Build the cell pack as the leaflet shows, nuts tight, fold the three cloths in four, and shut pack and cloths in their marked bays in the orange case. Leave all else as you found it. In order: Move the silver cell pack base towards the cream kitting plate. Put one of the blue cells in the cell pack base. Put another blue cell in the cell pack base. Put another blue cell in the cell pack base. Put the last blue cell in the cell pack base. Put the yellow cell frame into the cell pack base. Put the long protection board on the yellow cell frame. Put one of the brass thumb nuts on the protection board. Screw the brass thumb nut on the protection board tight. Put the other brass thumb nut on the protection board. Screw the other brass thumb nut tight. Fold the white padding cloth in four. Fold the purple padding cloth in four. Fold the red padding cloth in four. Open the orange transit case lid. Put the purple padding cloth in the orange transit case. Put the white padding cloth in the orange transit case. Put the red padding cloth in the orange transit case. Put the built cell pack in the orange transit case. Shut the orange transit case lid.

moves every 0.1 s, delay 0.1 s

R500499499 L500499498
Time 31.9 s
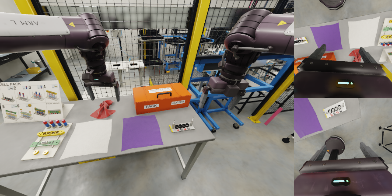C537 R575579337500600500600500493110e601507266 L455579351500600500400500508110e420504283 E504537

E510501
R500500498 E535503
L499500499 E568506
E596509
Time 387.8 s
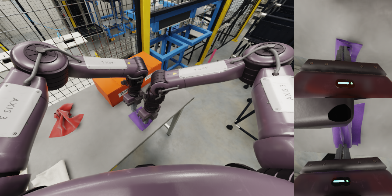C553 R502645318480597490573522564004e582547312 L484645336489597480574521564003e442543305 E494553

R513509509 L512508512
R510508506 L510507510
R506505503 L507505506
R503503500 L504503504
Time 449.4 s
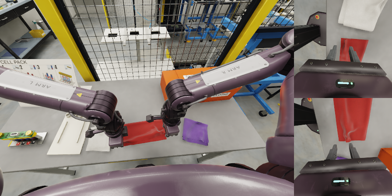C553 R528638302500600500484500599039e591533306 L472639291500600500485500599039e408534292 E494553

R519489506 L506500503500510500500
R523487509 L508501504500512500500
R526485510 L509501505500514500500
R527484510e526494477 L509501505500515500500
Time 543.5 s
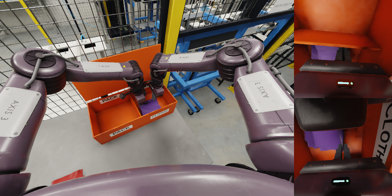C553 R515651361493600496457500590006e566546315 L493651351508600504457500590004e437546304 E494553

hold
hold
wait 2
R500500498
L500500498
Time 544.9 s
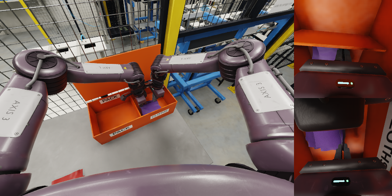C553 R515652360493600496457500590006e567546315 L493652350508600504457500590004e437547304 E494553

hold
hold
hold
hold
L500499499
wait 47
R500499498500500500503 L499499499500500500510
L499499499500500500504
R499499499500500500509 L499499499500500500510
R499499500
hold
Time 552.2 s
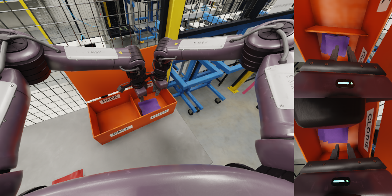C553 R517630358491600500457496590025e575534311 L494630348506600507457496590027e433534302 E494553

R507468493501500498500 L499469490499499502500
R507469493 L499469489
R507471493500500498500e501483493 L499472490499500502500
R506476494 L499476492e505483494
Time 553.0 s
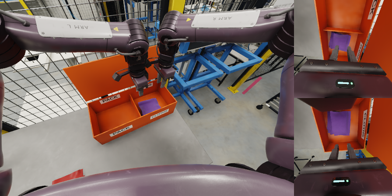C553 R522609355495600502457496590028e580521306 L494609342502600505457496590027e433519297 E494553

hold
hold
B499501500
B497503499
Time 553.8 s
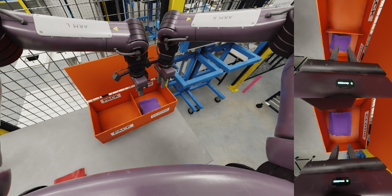C553 R521609354495600501457497590028e579521304 L493609341502600505457497590027e432519295 E494553

B475529491
B471533490
B468537489
B465541488
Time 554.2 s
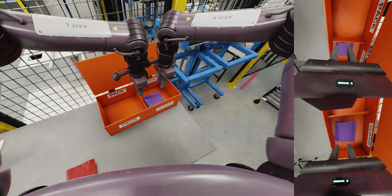C553 R521609354496600502457497590028e578521303 L493609341502600505457497590027e431519294 E494553

B462544487
B459547486
B458549485
B456552485
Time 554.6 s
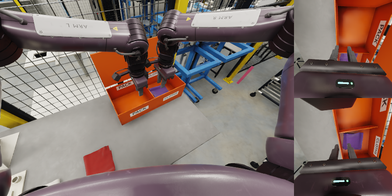C553 R522609354496600501457497590028e577521302 L493609341502600505457497590027e430519294 E494553

B455553485
B454554484
B454554484
B455553484
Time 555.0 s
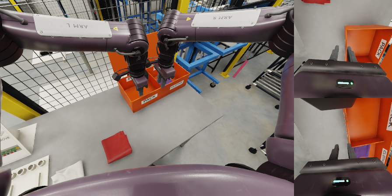C553 R522609355496600502457497590028e580521306 L493609341502600505457496590027e433519296 E494553

B456552484
L500500500 B456551485
B458549485
B461546486
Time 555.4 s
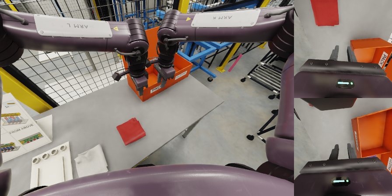C553 R522609355496600502457497590028e578521303 L494609342502600505457497590027e431519295 E494553

B463544487
B465540488
B468536489
B472532491
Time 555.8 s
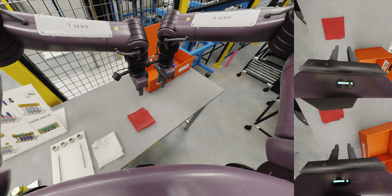C553 R522609355496600502457497590028e580521306 L494609342502600505457497590027e434519297 E494553

B476528492
B481522493
B485517495
B490512496
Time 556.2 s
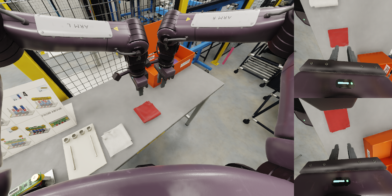C553 R522609355496600502457497590028e580521307 L494609342502600505457496590027e434519297 E494553

B494507498
hold
hold
hold
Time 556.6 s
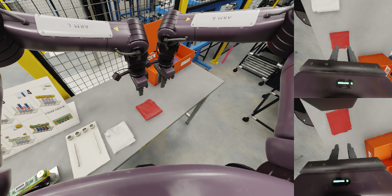C553 R522609355496600502457497590028e580521306 L494609342502600505457497590027e434519297 E494553

hold
hold
hold
hold
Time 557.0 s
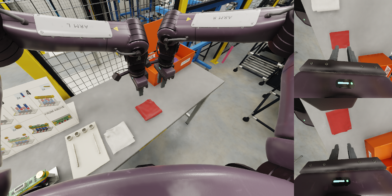C553 R522609355496600502457497590028e580521305 L493609341502600505457497590027e433519296 E494553

hold
hold
R499501496500502500500 L498501498500502500500
R498502492500504500500 L496502497500504500500
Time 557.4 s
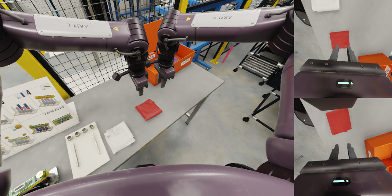C553 R522609355496600502457497590028e580521306 L493609342502600505457497590027e433519296 E494553

R496504487500507500500 L493504496500507500500
R495506483500510499500 L491506495500510500500
R494508479500512499500 L489507494500513501500
R493510477499514500500 L488508494500514501500
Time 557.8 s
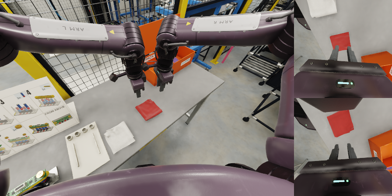C553 R520611349497600502469497595028e581522306 L490611340502600504469497595027e431519296 E494553

R493510476499515500500 L488509494499514500500
R493510476499515499500 L488510494499515500500
R492510476499515499500e497505503 L488509494500515501500
R492510475499515500500e496499501 L487509494500515501500
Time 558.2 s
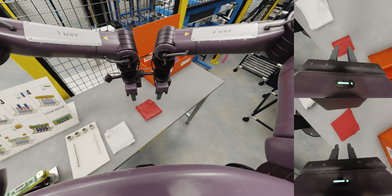C553 R517616339498600501491498600028e583526307 L485616338502600503492497600027e427520295 E494553

R493510476500514500500e495498501 L487509494499515500500
R494510476500514499500e494502503 L487509494499515500500
R493510476499515499500e495505504 L488509494500514501500
R493510476499515500500 L488509494500514501500
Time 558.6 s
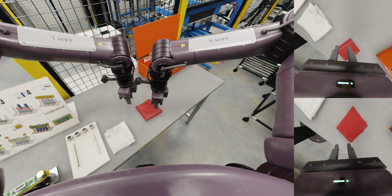C553 R514621328499600501517499599028e581526308 L479621336501600502517498598027e423520294 E494553

R493511475499515500500 L488509494500515500500
R493510476499515499500 L488509494500515500500e497498498
R491511477499515500500 L487509494499515501500
R489512478500514501500 L488509493499515501500
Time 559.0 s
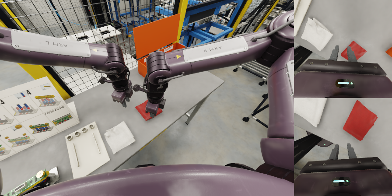C553 R511626319500600500536500593028e579529309 L474625334501600501537499593027e421520293 E494553

R485514480500513501500 L490512492499514500500
R481514483500513502500 L491515490499514500500e495510502
R478516484500513503500 L492519487498514501500e494517505
R476517485500512504500 L495521485497514500500e495521507
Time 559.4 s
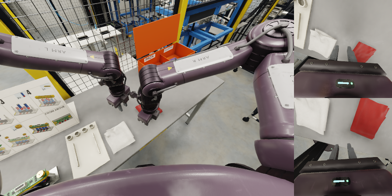C553 R502633310497600501557501582028e572536313 L470632330500600498559502581027e418523293 E494553

R475517486500512504500 L496523483496515500500e496522507
R476517486500512504500e483522505 L497524483496514501500e499519507
R476517486500512504500 L497523483496513501500e501519507
R477516486500512504500 L498520485497511500500e499519505
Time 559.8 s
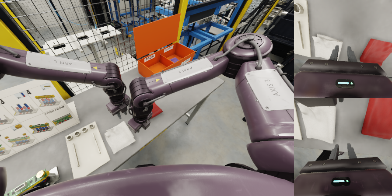C553 R493640305492600501570505572028e566542315 L468641324498600492573506568027e417529295 E494553

R479515487500511503500 L499515489498508500500e500514504
R481513489500509503500 L499510492498506500500
R487508492500506503500
R493505495500504502500 L501501498500501500500
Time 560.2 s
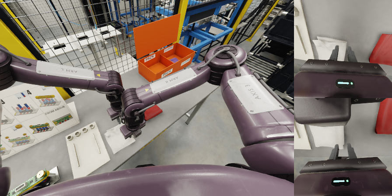C553 R483647300488599503580508560028e558551316 L468648320497599489581509558027e417535297 E494553

hold
R500500498
hold
hold
hold
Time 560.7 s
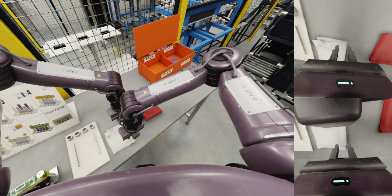C553 R482648299487599503581509558028e557552316 L468648319497599489581509558027e417535297 E494553

hold
R502499500 L501499499
L502499499
hold
R501500499
hold
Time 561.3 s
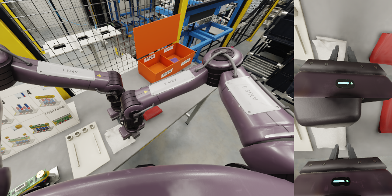C553 R482648299487599503581509558028e557552316 L468648320497599489581509558027e417535297 E494553

hold
R500501499 L500501499
R500503499501500500503 L500503499500500500503
R501507499 L500507499
R501510499500500500500 L500510499
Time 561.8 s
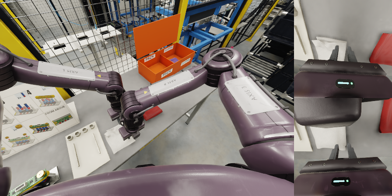C553 R482649299487599503581509558028e557552316 L468649320497599489581509558027e417536297 E494553

R500512498 L500511499
R500512498 L500511499
R500510499 L500510498
R501508499 L501508498
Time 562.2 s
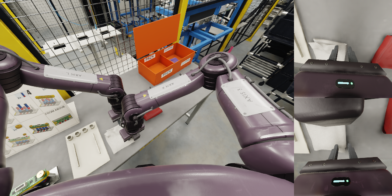C553 R482654299487599503581509558031e556556316 L467654319497599489581509558030e418540299 E494553

R501507499 L501507499
R501505499 L501506499
R500503499 L501504500
R500502499 L500502500
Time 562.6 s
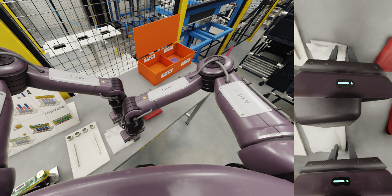C553 R482657299487599503581509558031e555557316 L468657319497599489581509558030e418541299 E494553

hold
hold
R500502499500500500497 L500502499
R500501499500500499496 L499502499501500500496
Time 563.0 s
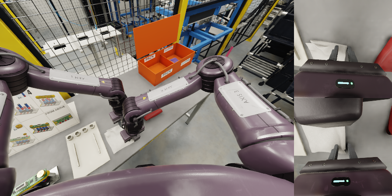C553 R482657300487599504581508558031e555558316 L468657320498599489581508558030e418542300 E494553

R499501498 L499502499501500499500
R499501498501500499500 L498501498500500499494
R499501498501500499496 L498501497500500499500
R499501498502500498495 L499501498501500499495
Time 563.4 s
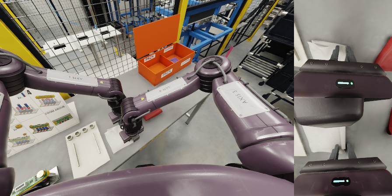C553 R481657299488599504581507558024e553558316 L467657319499600490581506558024e416542299 E494553

R500501498502500498500 L498501498502500498500e493505497
R500501498501500498496 L498501498502500498497e490505496
R499501498501500498500 L498501497501499498500
R500501498502500497497 L498501498501499498495
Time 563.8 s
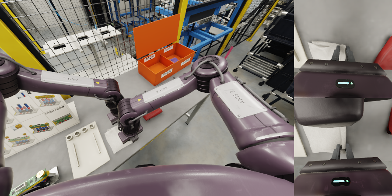C553 R481657299491599506581503558017e550557316 L467657319502600492581503558019e413542297 E494553

R500501498 L498501498501500498500
R500501498501500498497 L498501498502500498497
R500501498502500497500 L498501498502500498500
R500501498502500497500 L499501498502500498496
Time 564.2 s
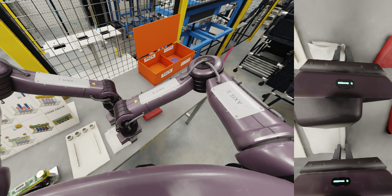C553 R480657298494599508581500558013e548557315 L466657319505600494581499558015e410542296 E494553

R500501498502500497500 L498501498502500498500
R500501498502500497494 L498502499502500498494e490508495
R500501497e491497498 L498502499e491507496
R500502497500500499495 L498502499e497503499
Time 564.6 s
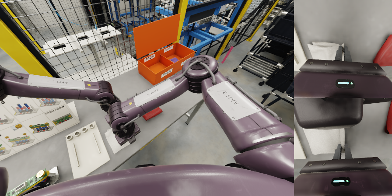C553 R480657298498599512581495558010e543556315 L466657318508600497581495558005e406544294 E494553

R500502497500500499495 L498502499e499500500
R500501497500500500495 L498502499
hold
hold
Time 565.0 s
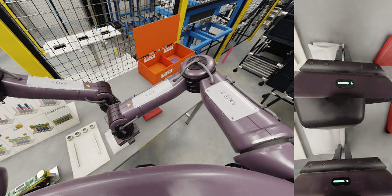C553 R479657298498599512581495558010e542556314 L465657318509600497581495558005e406544293 E494553

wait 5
R501500497 L498500499
R501498497 L498498499
R500495497 L498495498
R499491497499499500500 L498491498
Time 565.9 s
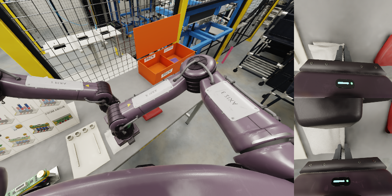C553 R479657298498599512581495558010e542556314 L465657318508600497581495558004e405544293 E494553

R498488496 L498488497
R499487496499500501500 L498486497500499501500
R498485497 L498485497
R499482498500499501500 L498483497499499501500
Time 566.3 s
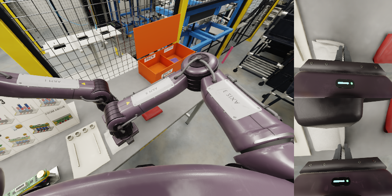C553 R478652296497599511581496559009e542554314 L464652317508600497581495559004e404541291 E494553

R499480498500498501500 L497481497499498501500
R499479498499497500500 L497479496499498501500
R498479497499497500500 L497478496500498501500
R498479497500497501500e501480499 L497478496500497501500
